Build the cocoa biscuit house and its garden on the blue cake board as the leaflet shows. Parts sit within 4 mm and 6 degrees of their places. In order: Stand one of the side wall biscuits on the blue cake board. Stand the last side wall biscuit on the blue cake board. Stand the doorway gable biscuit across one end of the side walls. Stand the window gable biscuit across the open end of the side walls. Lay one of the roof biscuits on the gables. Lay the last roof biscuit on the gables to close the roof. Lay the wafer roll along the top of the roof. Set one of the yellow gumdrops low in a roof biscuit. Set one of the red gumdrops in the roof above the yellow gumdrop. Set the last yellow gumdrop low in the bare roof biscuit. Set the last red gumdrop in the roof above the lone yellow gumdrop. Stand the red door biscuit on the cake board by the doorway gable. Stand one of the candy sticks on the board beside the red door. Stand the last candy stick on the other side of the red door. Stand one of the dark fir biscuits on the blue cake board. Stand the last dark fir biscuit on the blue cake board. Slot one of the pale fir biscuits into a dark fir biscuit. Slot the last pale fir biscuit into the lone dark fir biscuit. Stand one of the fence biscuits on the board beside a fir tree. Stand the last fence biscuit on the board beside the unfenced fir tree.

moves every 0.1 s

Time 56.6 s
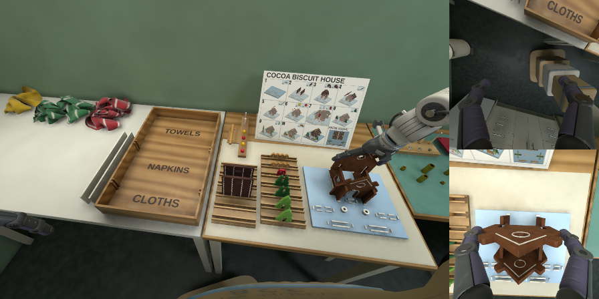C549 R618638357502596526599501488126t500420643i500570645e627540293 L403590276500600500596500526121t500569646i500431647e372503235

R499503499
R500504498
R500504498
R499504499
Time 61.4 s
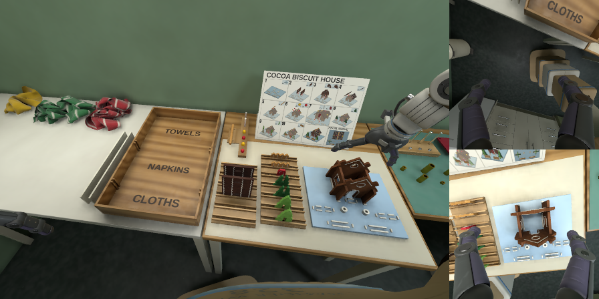C549 R610623350502597522595505469126t500417641i500583641e630537289 L403590276500600500596500526121t500569646i500431647e372503235

hold
hold
B499501499
B495505489
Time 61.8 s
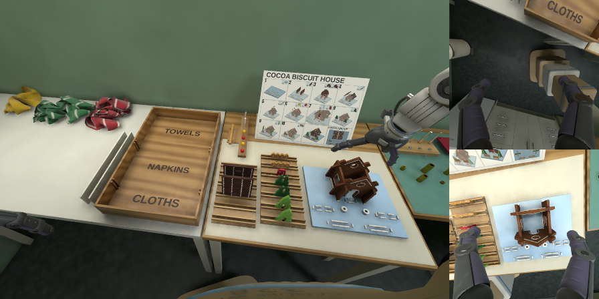C549 R609623350502598522595505469126t500417641i500583641e630537290 L403590276500600500596500526121t500569646i500431647e372503234

B488514472
B481523456
B477527448
B477526448
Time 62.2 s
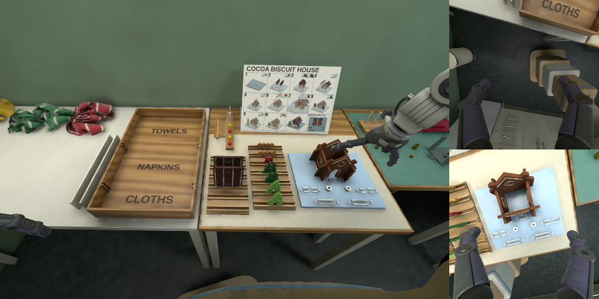C549 R609623350502597522595505469126t500417641i500583641e630537293 L402590276500600501596500526121t500569646i500431647e372503233

B481521457
B489512475
hold
hold
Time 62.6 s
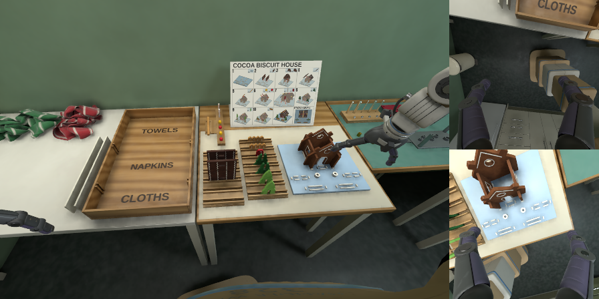C549 R609623351502598522595505469126t500417641i500583641e630537291 L403590277500600500596500526121t500569646i500431647e372503236

hold
hold
hold
hold
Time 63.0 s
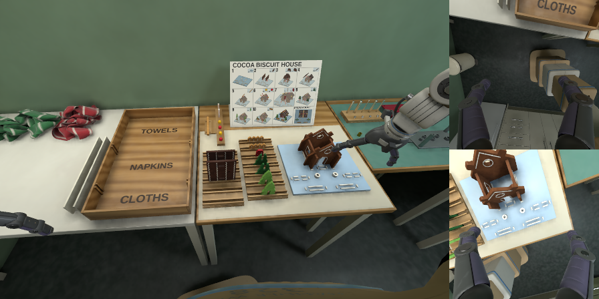C549 R610623350502598522595505469126t500417641i500583641e630537289 L403590276500600501596500526121t500569646i500431647e372503235

hold
hold
hold
hold
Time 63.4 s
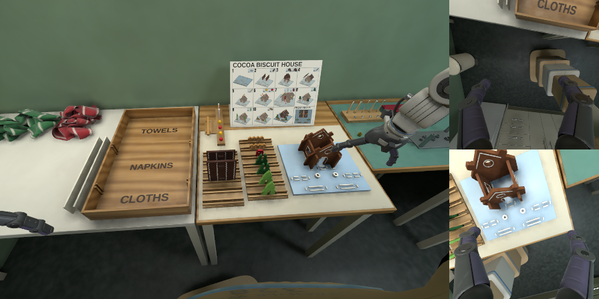C549 R610623350502598522595505469126t500417641i500583641e630537289 L403590276500600500596500526121t500569646i500431647e372503235

R487498498t500506504i500492505
R472498497t500511505i500487505
R457497496t500511504i500487504
R446496495501499500500t500508502i500496502
